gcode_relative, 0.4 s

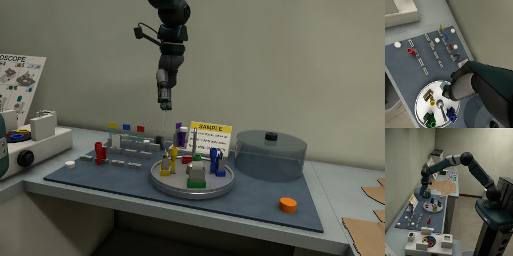R 512 -282 175, -60 -2 -80, 80 2 -60, 0, tips 19 47 116, 20 42 63, 5 43 116. Base. Camera -186 -270 313, 96 -12 -26, -10 -99 7

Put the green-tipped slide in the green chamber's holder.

G91 G1 X-39.1 Y-9.7 Z0.6 A0.0 B0.1 C28.7 S0.0
